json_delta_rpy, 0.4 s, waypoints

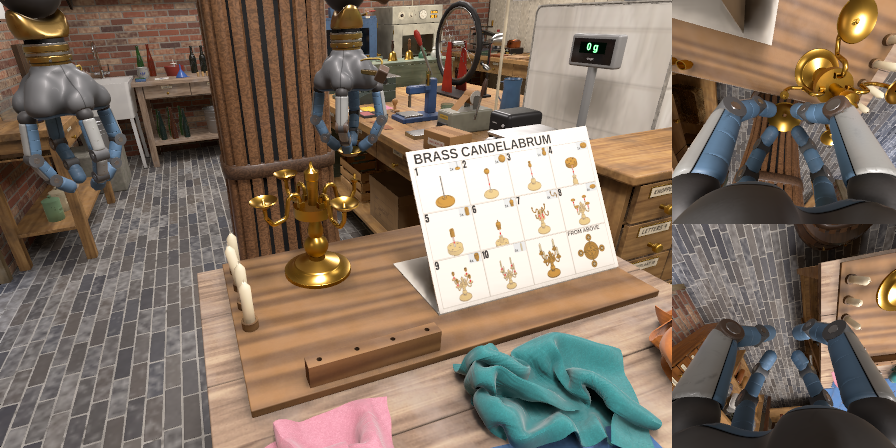R 487 -435 284, 0 0 -100, 81 58 0, 40, tips 0 -30 179, 30 0 179, 0 30 179, -30 0 179. L 460 48 274, 0 1 -100, 85 -52 0, 33, tips 0 26 177, 28 0 178, 0 -26 177, -28 2 177. Base. Camera 1278 -249 515, -86 27 -44, 32 95 -4

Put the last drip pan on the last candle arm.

{"right": {"position": {"x": 0.0, "y": -0.1, "z": 0.0}, "index": {"index_x": -0.1, "index_y": 0.1, "index_z": 0.0}, "middle": {"middle_x": 0.0, "middle_y": -0.1, "middle_z": 0.0}, "ring": {"ring_x": 0.1, "ring_y": 0.0, "ring_z": 0.0}}, "left": {"position": {"x": 12.7, "y": 3.9, "z": -27.7}, "grip": 0.09, "thumb": {"thumb_x": 0.0, "thumb_y": -4.8, "thumb_z": -2.3}, "index": {"index_x": -12.9, "index_y": -0.2, "index_z": -6.0}, "middle": {"middle_x": 0.1, "middle_y": 11.0, "middle_z": -5.3}, "ring": {"ring_x": 11.4, "ring_y": -1.5, "ring_z": -5.5}}}
